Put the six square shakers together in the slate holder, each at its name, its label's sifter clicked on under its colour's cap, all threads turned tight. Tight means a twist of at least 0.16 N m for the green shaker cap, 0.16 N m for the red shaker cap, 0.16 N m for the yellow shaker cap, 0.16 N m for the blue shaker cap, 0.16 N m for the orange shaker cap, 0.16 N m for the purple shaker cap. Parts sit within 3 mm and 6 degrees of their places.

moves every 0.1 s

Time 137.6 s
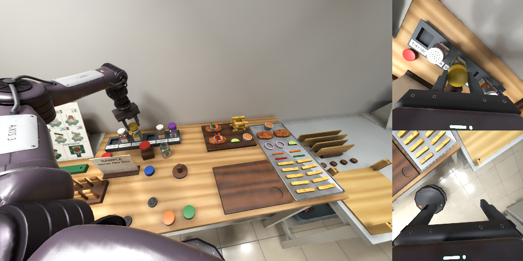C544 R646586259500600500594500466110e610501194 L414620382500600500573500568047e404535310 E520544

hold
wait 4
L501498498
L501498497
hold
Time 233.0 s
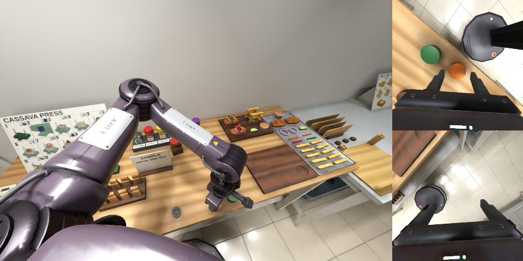C544 R646586259500600500594500466110e609501194 L521641294500600500437500422063e462542326 E520544

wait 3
L498499501
hold
L499499500
hold
hold
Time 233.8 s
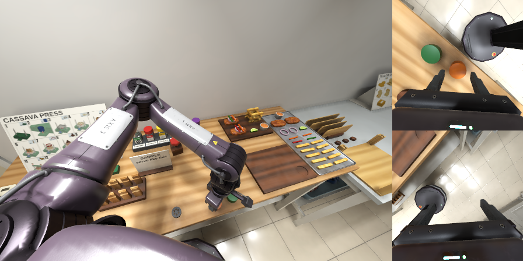C544 R646586259500600500594500466110e609501194 L521641294500600500437500422063e462542326 E520544

L499510499
L499520499
L499520499
L499514499
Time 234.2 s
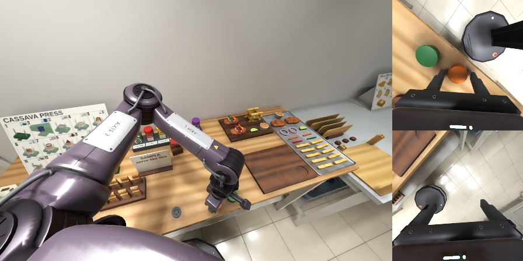C544 R646586259500600500594500466110e609501194 L521647294500600500437500422063e463546326 E520544

L498507499500500500500
L498502499
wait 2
L499499500500500500481
hold
